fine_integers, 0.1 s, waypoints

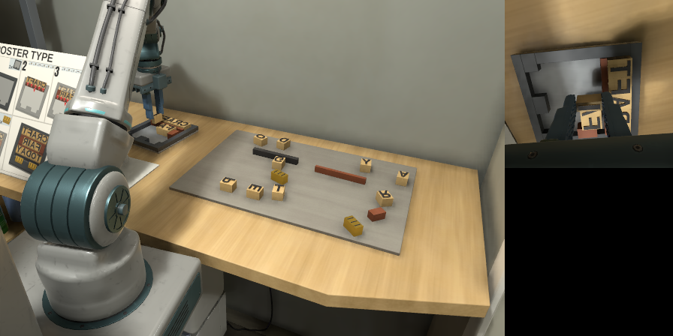R 619 199 65, 0 -1 -100, 96 -28 0, 29. Base. Camera -306 -354 503, 83 24 -51, 28 -96 2
61922,19949,6452,25023,18868,-74,2925,0,0,0

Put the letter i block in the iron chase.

61860,19974,5472,25020,18869,-75,2525,30,-4,-7
